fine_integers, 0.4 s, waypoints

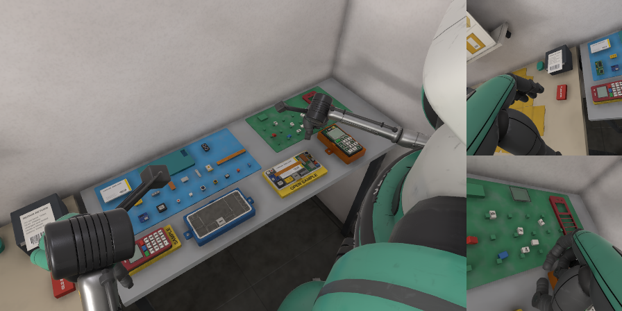R 360 -420 42, -1 0 -100, 34 -94 0, 4, tips 17 33 107, 18 61 108, 6 43 74, -10 40 66, -21 39 59. L 415 273 341, 0 0 -100, -100 0 0, 96, tips 15 12 123, 21 -106 124, 4 -106 125, -12 -107 122, -28 -104 102. Base. Camera 116 328 812, 39 -53 -75, -83 -56 -3
35996,-41991,4247,-30922,-5461,195,389,1746,3308,10657,1828,6072,10804,639,4322,7396,-1022,4045,6583,-2116,3935,5907,41489,27345,34068,-22217,22210,1,9600,1511,1203,12308,2108,-10568,12423,402,-10621,12530,-1250,-10690,12154,-2810,-10438,10221,0,0,0

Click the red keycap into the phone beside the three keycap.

44215,-40276,2920,-27734,-14693,45,364,1750,3397,10637,1827,6064,10795,647,4316,7402,-1025,4044,6591,-2132,3945,5872,41490,27366,34039,-22218,22212,-1,9600,1511,1203,12308,2108,-10568,12423,402,-10621,12530,-1250,-10690,12154,-2810,-10438,10221,-1,-1,3
